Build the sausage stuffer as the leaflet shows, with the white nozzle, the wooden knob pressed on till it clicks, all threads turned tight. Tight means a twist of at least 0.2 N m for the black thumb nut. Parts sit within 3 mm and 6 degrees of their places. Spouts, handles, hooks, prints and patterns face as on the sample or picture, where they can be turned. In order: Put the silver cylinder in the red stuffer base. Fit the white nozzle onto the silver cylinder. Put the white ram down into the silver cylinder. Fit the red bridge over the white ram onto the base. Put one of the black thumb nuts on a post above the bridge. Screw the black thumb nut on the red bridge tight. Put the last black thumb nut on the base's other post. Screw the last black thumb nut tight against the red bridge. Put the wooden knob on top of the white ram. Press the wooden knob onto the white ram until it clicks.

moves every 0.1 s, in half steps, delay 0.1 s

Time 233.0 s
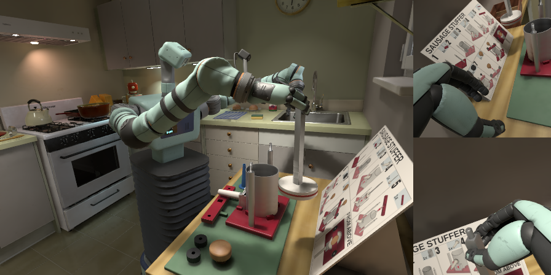C516 R550519375575550543550500414012t512526604i518550606m503551605e448536405 L585547477467594491474500596039t513487604i518435606m504435605e573522572

R490470572497462503500t503510497i500493497m500497499
R476476577496462505500t503515496i499490497m500496499
R465484574496464505500t503517494i499488496m500495498
R460488570497466503500t503518494
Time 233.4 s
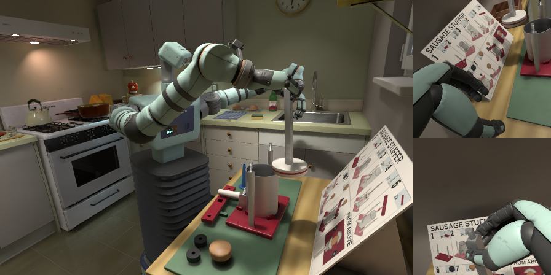C516 R547514392558554561572499431010t512527604i517550606m503551605e448535406 L585547477467594491474500596039t513487604i518435606m504435605e573522572

R461492562498470504500t503516495
R464496550499476502500t503513496i500490496m500496499
R472500533499484502500t503511497i500491497m500497499
R479504523499488502500t503510497i500492497m500498499
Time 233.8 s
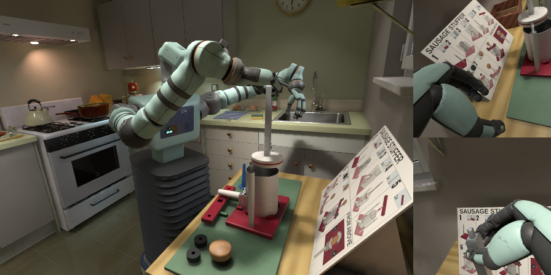C516 R540514403546556569584499445010t512527604i518550606m503551605e446538404 L585547477467594491474500596039t513487604i518435606m504435605e573522572

R485508513t502508498i500493498
R490506507t502507498i500494498
R495502502500498500500m500499499
Rt502506498i499494498
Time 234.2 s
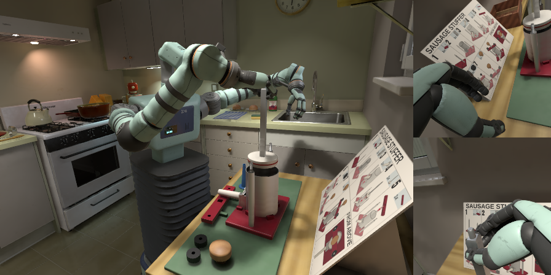C516 R538516405543556571586500448011t513527605i518550606m503551605e445540404 L585547476467594491474500596039t513487604i518435606m504435605e573522572

hold
Rt502509498i499493498m501498500
Rt503513496i500491497m501497499
Rt503515495i500490496m500496499
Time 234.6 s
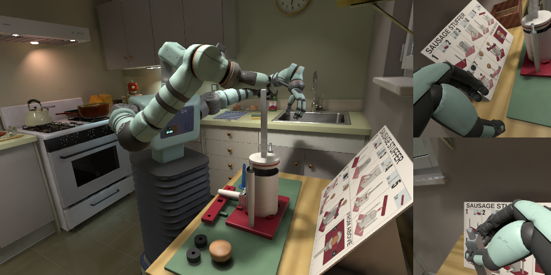C516 R538516405543556571586500449011t512527604i517550606m503551605e445540404 L585547477467594491474500596039t513487604i518435606m504435605e573522572

R493496501t503513496
Rt502512497i499491497m500497499
Rt502511497
Ri499492497
